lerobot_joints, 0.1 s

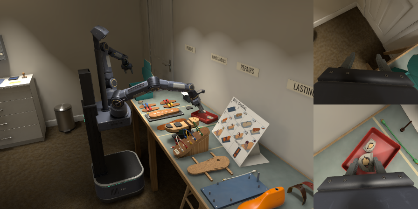R joints 29 54 31 59 112 -51 45, 694 -425 906, 43 -25 -87, -50 -86 0, 47. L joints 39 -2 -4 107 148 -34 27, 337 565 1020, 30 40 -87, 81 -59 0, 65. Torso joints 489. Base. Camera -237 -1995 1759, 30 87 -40, 94 -34 -4
{"right_j1.pos": 29.0, "right_j2.pos": 53.6, "right_j3.pos": 31.4, "right_j4.pos": 59.1, "right_j5.pos": 111.6, "right_j6.pos": -50.8, "right_j7.pos": 45.3, "right_grip.pos": 42, "left_j1.pos": 38.9, "left_j2.pos": -2.0, "left_j3.pos": -4.3, "left_j4.pos": 107.4, "left_j5.pos": 148.4, "left_j6.pos": -33.6, "left_j7.pos": 27.2, "left_grip.pos": 59, "t1.pos": 488.9, "forward.pos": 0.0, "left.pos": 0.0, "turn_left.pos": 0.0}

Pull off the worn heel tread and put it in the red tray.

{"right_j1.pos": 29.1, "right_j2.pos": 54.2, "right_j3.pos": 31.0, "right_j4.pos": 59.4, "right_j5.pos": 111.1, "right_j6.pos": -49.9, "right_j7.pos": 46.0, "right_grip.pos": 33, "left_j1.pos": 38.9, "left_j2.pos": -2.0, "left_j3.pos": -4.3, "left_j4.pos": 107.4, "left_j5.pos": 148.4, "left_j6.pos": -33.6, "left_j7.pos": 27.3, "left_grip.pos": 59, "t1.pos": 488.8, "forward.pos": 0.0, "left.pos": 0.0, "turn_left.pos": 0.0}
